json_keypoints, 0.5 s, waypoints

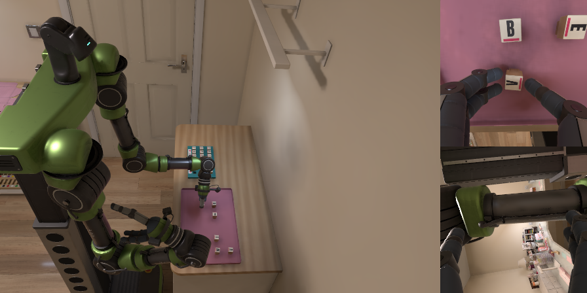R 176 -250 582, -95 29 -11, 10 -4 -99, 126, tips 0 -75 146, 12 74 147, -12 74 147. L 455 210 46, 0 2 -100, -14 -99 -2, 28, tips 0 23 145, 12 -22 147, -12 -22 147. Base. Camera 348 -781 1410, 12 71 -69, 99 -7 10
{"right": {"points": [290.3, -285.6, 594.5, 168.8, -247.9, 654.1, 183.7, -253.0, 508.9], "thumb": [0.0, -74.8, 145.6], "index": [11.5, 73.6, 146.7], "middle": [-11.5, 73.6, 146.7]}, "left": {"points": [454.6, 208.3, 165.7, 451.8, 186.3, 45.4, 458.3, 233.8, 46.1], "thumb": [0.0, 23.0, 145.4], "index": [11.5, -22.3, 146.6], "middle": [-11.5, -21.9, 146.7]}, "base": [0.0, 0.0, 0.000]}

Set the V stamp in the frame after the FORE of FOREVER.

{"right": {"points": [290.2, -285.6, 594.5, 168.7, -247.9, 654.2, 183.6, -253.1, 508.9]}, "left": {"points": [454.5, 208.1, 158.1, 453.3, 198.1, 37.9, 456.6, 222.1, 38.4], "thumb": [0.0, 17.4, 144.7], "index": [11.5, -15.9, 146.0], "middle": [-11.5, -15.5, 146.1]}}
